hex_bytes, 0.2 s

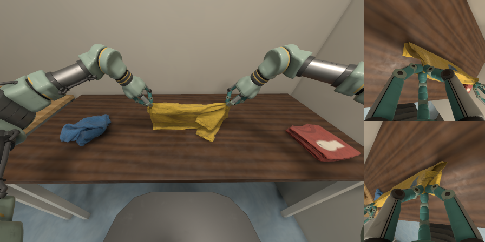R 225 307 498, -37 86 34, 40 48 -78, 1, tips 0 -9 145, 8 5 147, -6 4 145. L -153 308 499, 36 87 34, 41 -48 78, 2, tips 0 5 147, 8 -7 147, -6 -8 145. Base. Head 0 40. Camera 1292, 0 65 76, 100 0 0

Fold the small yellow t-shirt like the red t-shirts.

80080C7F9800800800B598008008008008008008008008007F580080180B8007EFB08800800800800800800800800800800800800800800
